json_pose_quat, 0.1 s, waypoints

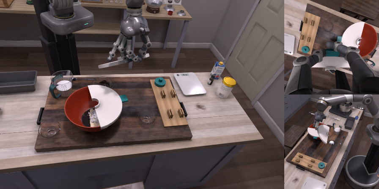R 753 -52 370, 19 -5 -98, -34 -94 -2, 38, tips 0 -28 175, 30 -8 171, 0 33 179, -30 107 171. Base. Camera 1213 -575 852, -41 56 -72, 72 68 12
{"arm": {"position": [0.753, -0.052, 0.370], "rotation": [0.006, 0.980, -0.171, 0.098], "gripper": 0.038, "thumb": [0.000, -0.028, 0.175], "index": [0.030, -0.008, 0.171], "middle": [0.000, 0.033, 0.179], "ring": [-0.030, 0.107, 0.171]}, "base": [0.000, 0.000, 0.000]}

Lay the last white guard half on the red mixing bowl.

{"arm": {"position": [0.736, -0.079, 0.371], "rotation": [-0.002, 0.967, -0.253, 0.023], "gripper": 0.023, "thumb": [0.000, -0.010, 0.168], "index": [0.030, -0.006, 0.170], "middle": [0.000, 0.005, 0.171], "ring": [-0.030, 0.108, 0.170]}}
